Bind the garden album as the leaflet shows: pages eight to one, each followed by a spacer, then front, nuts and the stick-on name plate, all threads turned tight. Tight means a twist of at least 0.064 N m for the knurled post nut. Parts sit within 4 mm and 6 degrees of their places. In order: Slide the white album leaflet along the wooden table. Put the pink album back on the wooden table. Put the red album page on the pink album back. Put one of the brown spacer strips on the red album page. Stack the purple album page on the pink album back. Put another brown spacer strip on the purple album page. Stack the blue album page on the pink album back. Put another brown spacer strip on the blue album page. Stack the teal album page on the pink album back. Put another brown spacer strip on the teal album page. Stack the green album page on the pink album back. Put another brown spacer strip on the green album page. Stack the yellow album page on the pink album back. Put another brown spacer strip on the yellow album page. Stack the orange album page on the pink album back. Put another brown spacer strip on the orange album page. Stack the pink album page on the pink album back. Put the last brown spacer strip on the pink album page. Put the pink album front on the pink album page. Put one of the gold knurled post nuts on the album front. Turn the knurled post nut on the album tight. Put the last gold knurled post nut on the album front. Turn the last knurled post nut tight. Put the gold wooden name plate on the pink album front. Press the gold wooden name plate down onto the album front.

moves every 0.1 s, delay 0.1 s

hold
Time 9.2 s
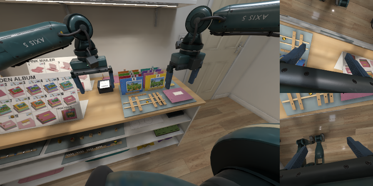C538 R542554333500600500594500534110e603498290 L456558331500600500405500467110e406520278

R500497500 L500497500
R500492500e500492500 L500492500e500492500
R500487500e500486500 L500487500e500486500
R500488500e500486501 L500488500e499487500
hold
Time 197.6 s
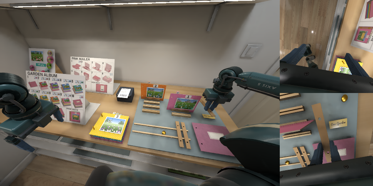C538 R596594340501600500599500490019e626536271 L407583294483599504520500598108e372514230

R496463499 L468482471e489513455
R481472495 L474485476e492513462
R465482491500501500500 L481489483e496510475
R455494488501501500500 L489495491
R449500486 L496498497
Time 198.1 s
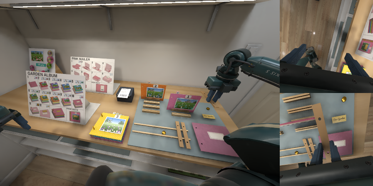C538 R587580337501600501599499489019e625538274 L394576282483599504520500598108e368520213

R447504485501501501500
R447504485
R447504485501501500500
R446503486501501500500
R446504487501501500500e477510540
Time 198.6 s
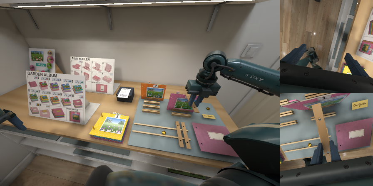C538 R562581330501600503599499488019e621541285 L393575282483598503520500598108e368520213

R447505487501501500500
R447506489501501500500
R446507490501502501500
R446509492
R446510494501501500500e454505536
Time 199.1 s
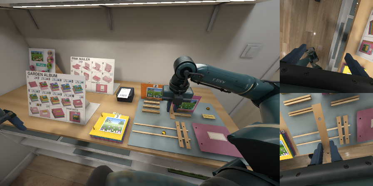C538 R531584323501600505599499485019e600549311 L393575282483598503520500598108e368520213

R446511497501501500500e452500532
R446511499502501500500e449498528
R447513500e450495523
R447514502502501501500e450496518
R448515505
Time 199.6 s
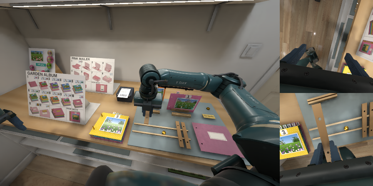C538 R503590322502600507599499484019e573547325 L393575282483598503520500598108e368520213

R448516506501501500500
R448518508501501500500
R448518509502501500500
R450518510502501501500
R450518510
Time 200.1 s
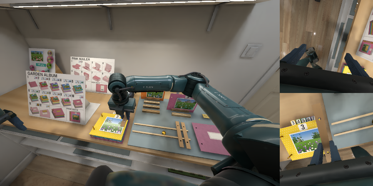C538 R476599326503600509598499482019e546551328 L393576282483598503520500598108e368520213

R450518510501501501500
R452517509502501500500
R462514507
R472510506
R486506504
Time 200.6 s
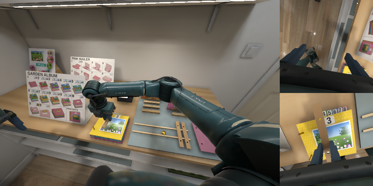C538 R453607330503599511598499480019e525553323 L393576282483598503520500598108e369520213

hold
hold
R500500500
R498500500
R492501498
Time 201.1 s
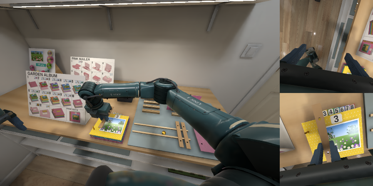C538 R450609331503599511598500480019e523554323 L393575282483598503520500598108e368520213

R485501496
R478502493500499500500
R475502492
R477502493500499501500
R482501495
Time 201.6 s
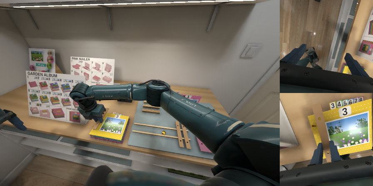C538 R440609328503599511598499481019e513553318 L393576282483598503520500598108e368520213

R490501497
hold
hold
hold
hold
hold
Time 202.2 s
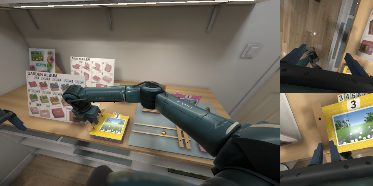C538 R437610327502599511598500481019e511553316 L393576282483598503520500598108e368520213

R500502500
R500504500
R500506500
R500506500
R500506500
R500505499500499500500
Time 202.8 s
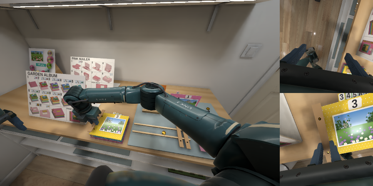C538 R437612327502599511598500481019e511555316 L393576282483598503520500598108e368520213

R500505499
R500506500
R500506500
R500506500
R500505499
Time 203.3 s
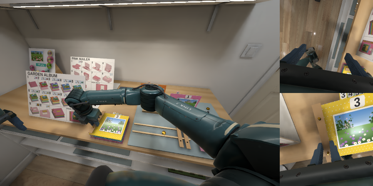C538 R437615327502599511598500482019e511556316 L393576282483598503520500598108e368520213

R500505499
hold
hold
R499500500
hold
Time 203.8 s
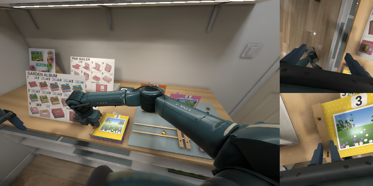C538 R437617327502599511598500482019e510557315 L393576282483598503520500598108e368520213

hold
R500500500500500500510
R500500500500500500507
hold
hold
